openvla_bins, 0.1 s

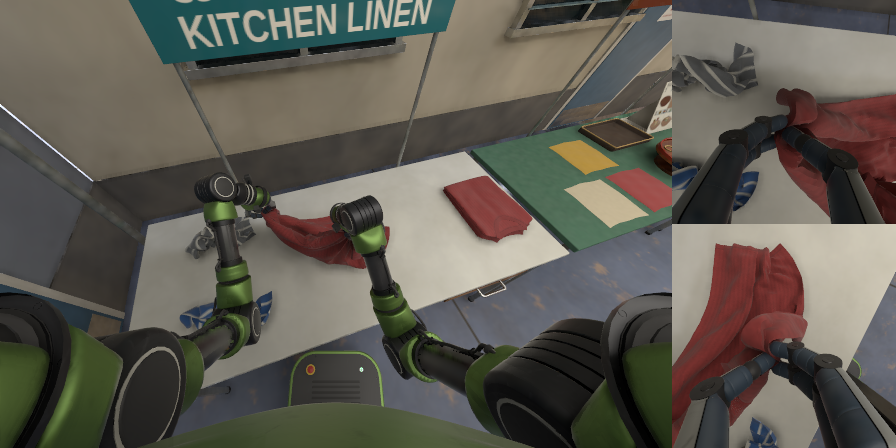R 47 30 733, 18 40 90, 72 56 -40, 0, tips 0 -18 142, 12 -6 142, -12 -7 143. L -256 -43 786, -10 28 96, 95 -26 18, 0, tips 0 6 144, 12 -5 148, -12 -12 144. Base. Head 0 55. Camera 1666, 0 -57 -82

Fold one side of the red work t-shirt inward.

128 123 122 128 128 128 0 128 128 128 128 128 128 128 128 128 128 124 122 128 128 128 0 128 128 128 128 128 128 128 128 128 128 128 128 128 128
